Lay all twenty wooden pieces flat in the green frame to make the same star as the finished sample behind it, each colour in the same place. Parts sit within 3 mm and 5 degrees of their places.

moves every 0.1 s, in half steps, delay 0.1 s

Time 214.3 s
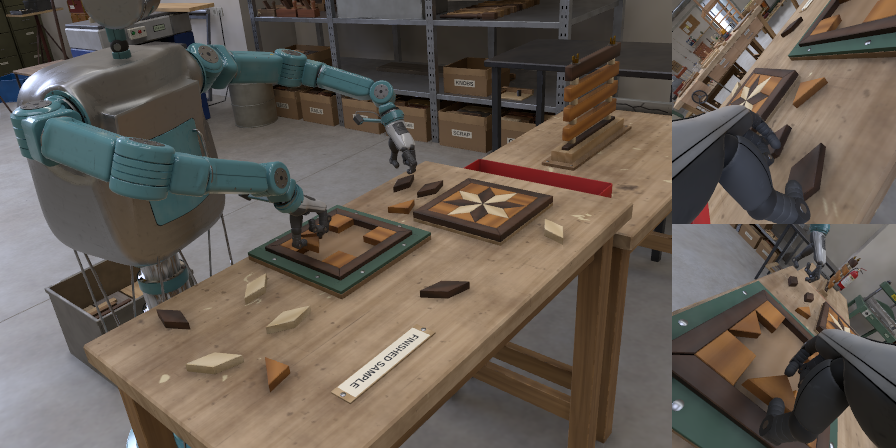C527 R470664555500600500570500572021t517522607i517570608m506545563e413586485 L529666652500600500453500589030t516484607i516422608m506456574e456596694

L500500500
hold
hold
hold
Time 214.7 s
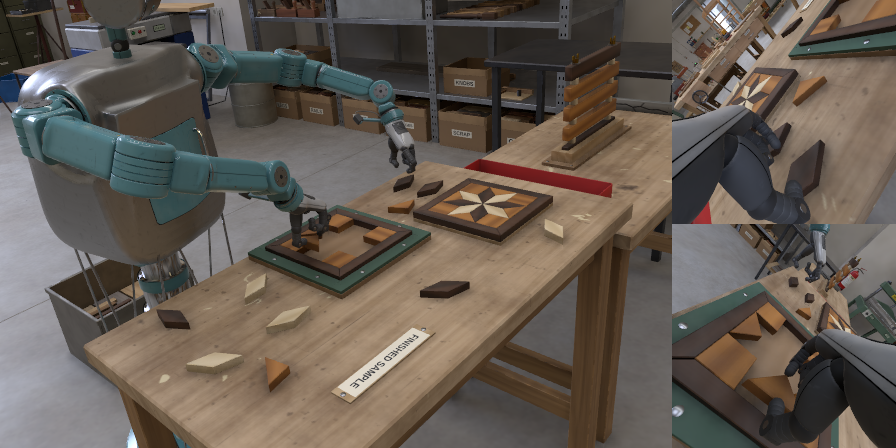C527 R470664555500600500570500572021t517522607i517570608m506545563e413586485 L529666652500600500453500589030t516484607i516422608m506456574e456596695

R502506501504498501500 L498508499
R506512500505498504500 L497518497
R506514500505498504500 L499530497
R504514500 L500536500
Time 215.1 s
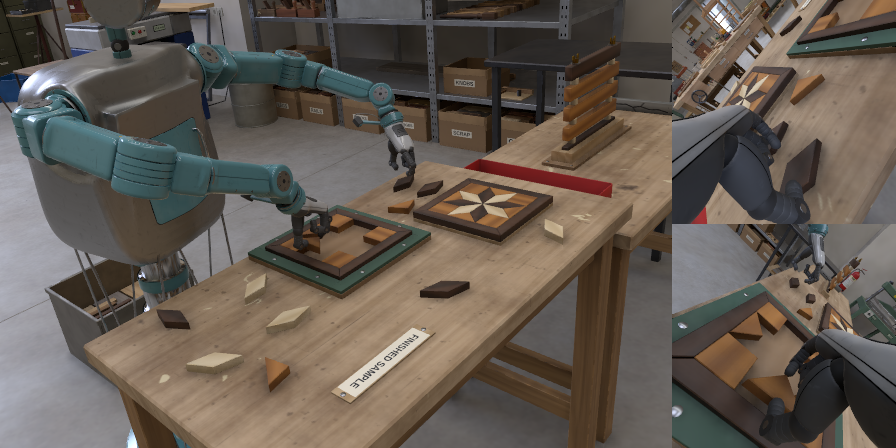C527 R470666555498600503569499573021t517522607i517570608m506545563e413587486 L528670652500600500453500588030t516484607i516422608m506456574e456597694

R502516501 L500534500
R500518500 L498526499
R498516499 L500514500
R498512499
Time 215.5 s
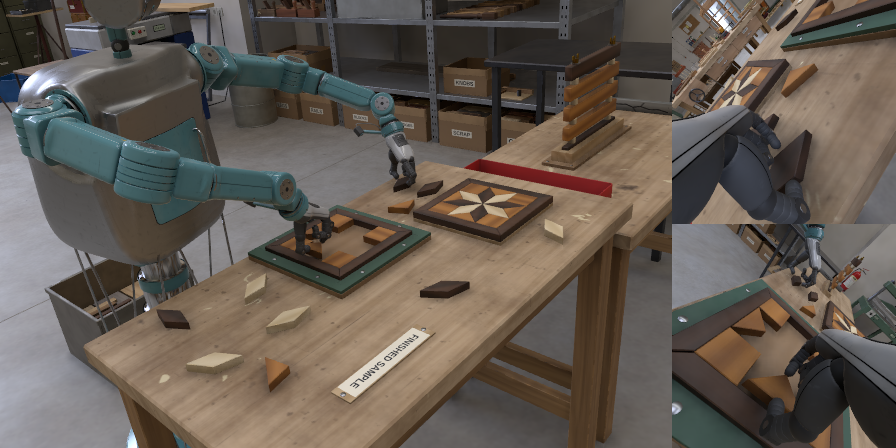C527 R471669555498600503569499573021t517522607i517570608m506545563e413589486 L528675652500600500454500589030t516484607i516422608m506456574e457600692

R497510497
R497508497
R497504497
R498502499
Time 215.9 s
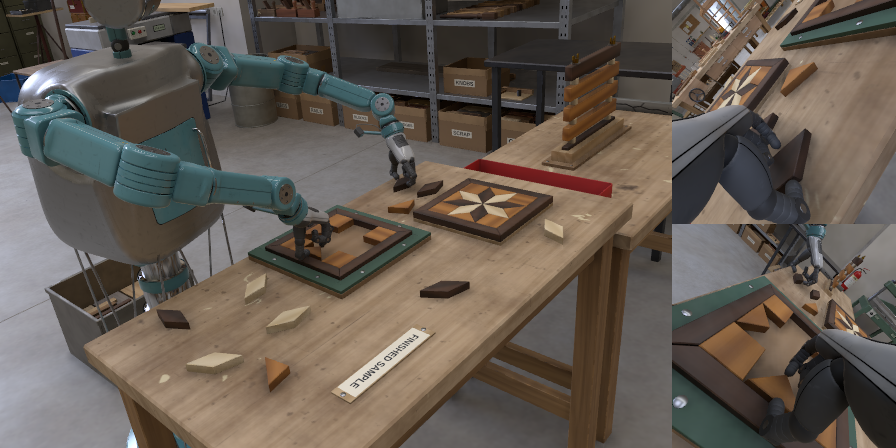C527 R470671554498600503569499573021t517522607i517570608m506545563e413591486 L528676652500600500453500589030t516484607i516422608m506456574e457600692

Rt499504499i501493497
hold
hold
Rt500502499i501496499 Lt501495499i501506500
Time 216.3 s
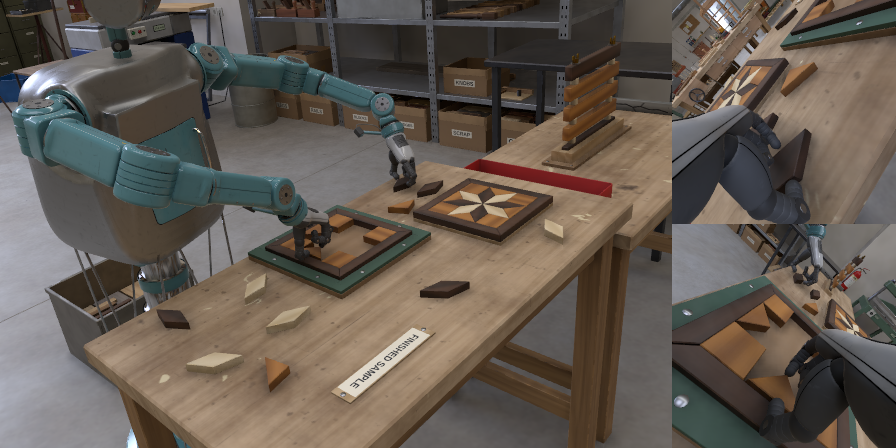C527 R470671554498600503569499573021t517522607i517570608m506545563e413591486 L528676652500600500453500589030t516484607i516422608m506456574e457600692

Rt500500499i500500501 Lt501490499i501510500
Rt500499500i500501500 Lt500498499i500502499
R499498497500502500500t500498500i500502500 Lt500500499i500501500
R496484490500506500500t500497500i500504499m500500501 Lt500501500i501502499
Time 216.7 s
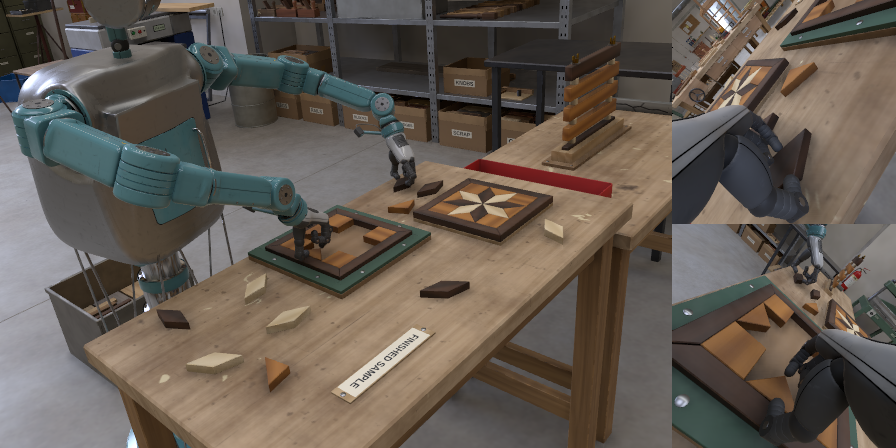C527 R470671554498600503569499572022t517521607i517571608m506545563e413591486 L528676652500600500453500589023t516480606i517427607m506456574e457600692

R488468476500514500500t499494501i499507500m500499505 Lt500498500i501505499m500500498
R472468446500534500500t499495500m500500506 Lt500497500i501505499m500500497
R457476418500552500500t499497500i499504500m500500506 Lm500500497
R448486399500564500500m500500506 Lt500497499i500504499m500500497
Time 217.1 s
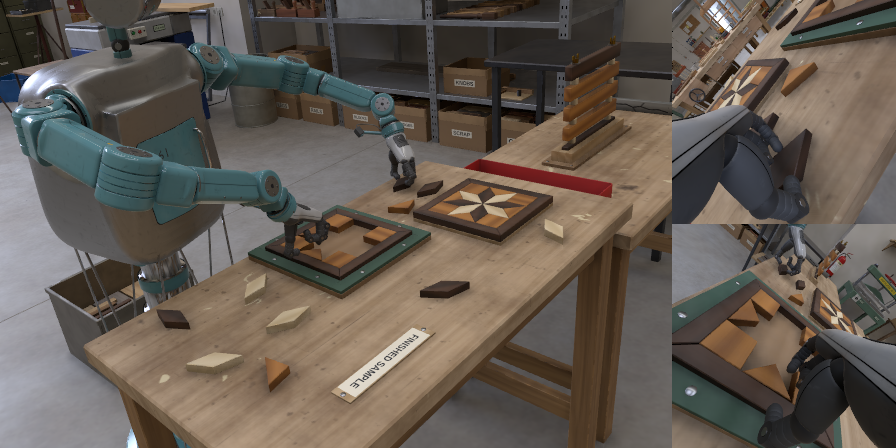C527 R464665544499600504584499555031t516516607i516578608m506544569e403589476 L528675652500600500453500589021t516479607i517430607m506456571e457600692

R444494392498570499500m500499505 L500498500m500500497
R444500392498572499500 L500484500t500496499i500505499m500500497
R444502392497572501500 L499464497500502500500i501506498m500500497
R443502391497570501500 L490442483500508500500t500495498i501507498m500500497
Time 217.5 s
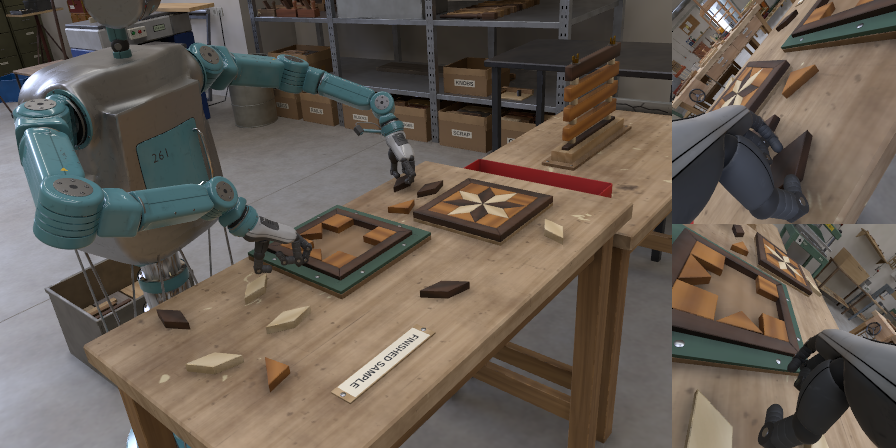C527 R453664520501600503600499506030t516516607i516578608m506543574e382595464 L528672651500600500454500589021t517479607i517430608m506456568e456598693

R443500391499570502500 L474432464500516500500
R443502391499570502500 L453446436500528500500t500494498i501508498m500500497
R444502392497570501500 L434470411500540500500
R444502392497570503500e446488489 L424488399500548500500
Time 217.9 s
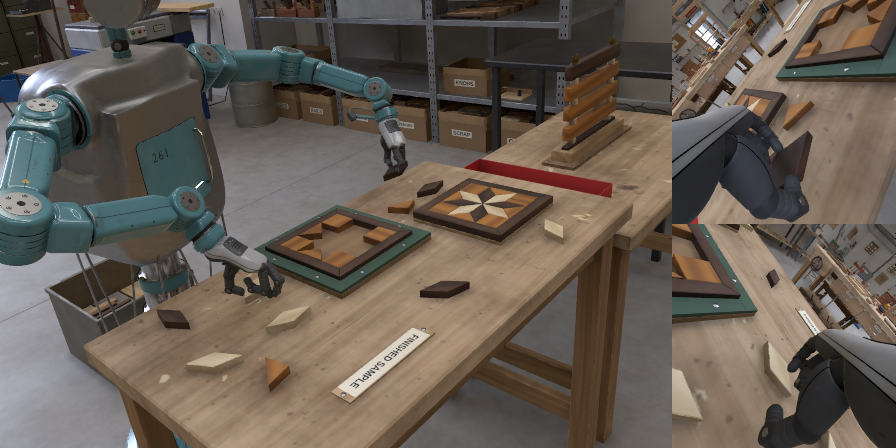C527 R442664500501600502592499462030t516516607i516578608m506543574e369596460 L521662641500600500468500595021t517479607i517430608m506456565e455594696

R444500392499570504500e452484491 L421496395499550502500m500499499
R447502395499568502500e455486493 L422500393499548502500
R450506405499562502500 L422502393499548502500e528524464
R465514432499544502500 L421500395500548500500e530524456
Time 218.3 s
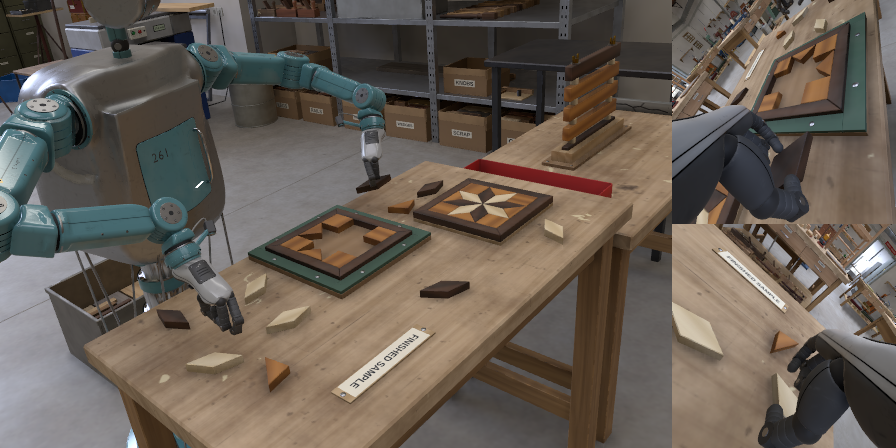C527 R430665477501600501562500421030t516516607i516578608m506543574e357593458 L504661619500600500503500600021t517479607i517430609m506455563e458597692

R481522462499526502500 L421498395498548499500e532530448
R493518484 L421500395499548502500e534534436
R500510496 L422500393499548502500
L422500393500548500500
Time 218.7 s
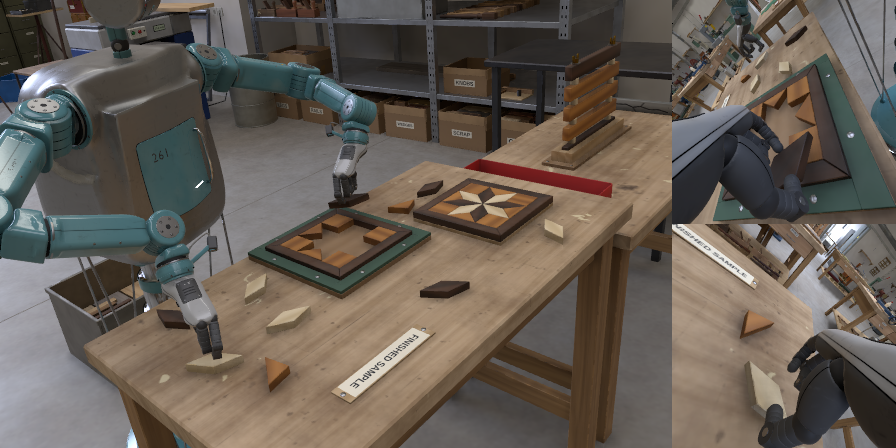C527 R427668469500600501548501412030t516516607i516578608m506543574e355593458 L486661594500600500542500591021t517479607i517430609m506455563e467605677

L422500398500546500500
L434508411499540502500
L450518431497532501500
L469524459498518499500
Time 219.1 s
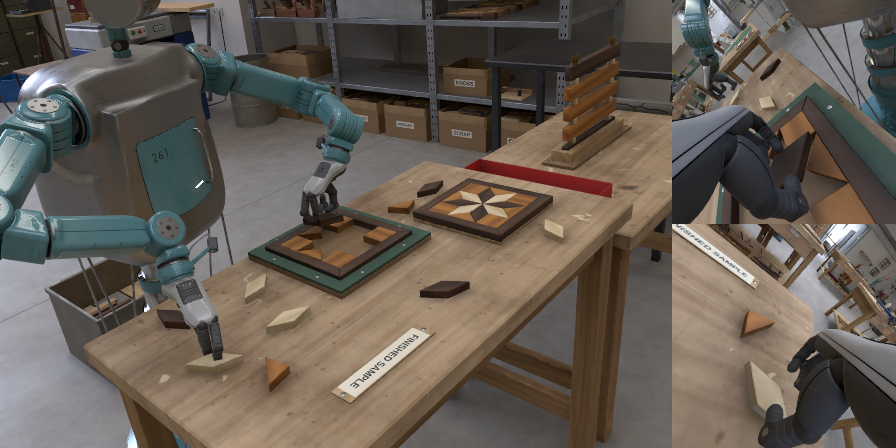C527 R427668469500600501548500412030t516516607i516578608m506543574e355593458 L473662576500600500565500576021t517479607i517430609m506455563e471610662

L486522486500506500500
L498514499
hold
hold
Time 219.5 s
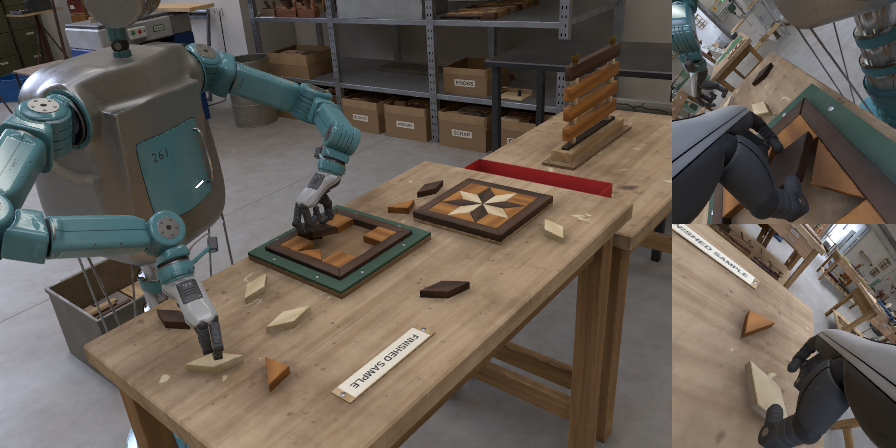C527 R427668469500600501548500412030t516516607i516578608m506543574e355593458 L470666573500600500569500572021t517479607i517430609m506455563e472613656

hold
R500508500500502500500 L504500500504500506500
R500518500 L509504499511500511500
R500528500 L512504498511500511500
R498534499 L507506499508500507500
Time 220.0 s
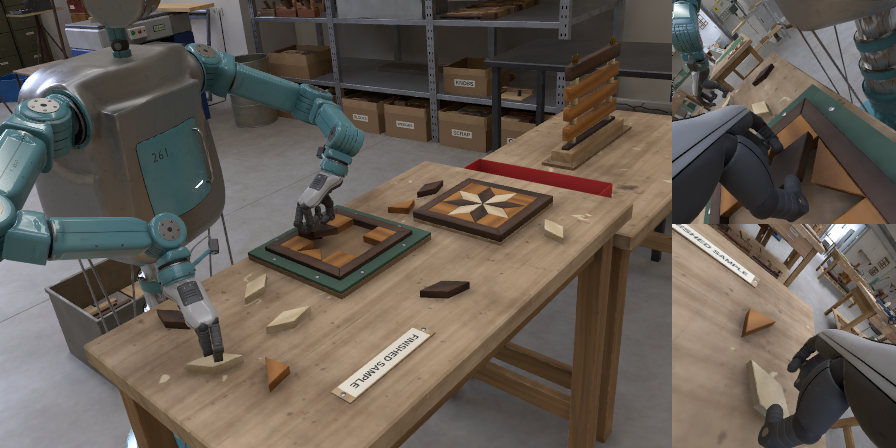C527 R427670470500600500547500412030t516516607i516578608m506543574e355594458 L471666573496600503569501572021t517479607i517430609m506455563e472613654

R500528500 L502510501
R500518500 L500516500
L498516499
L497514501e501500503
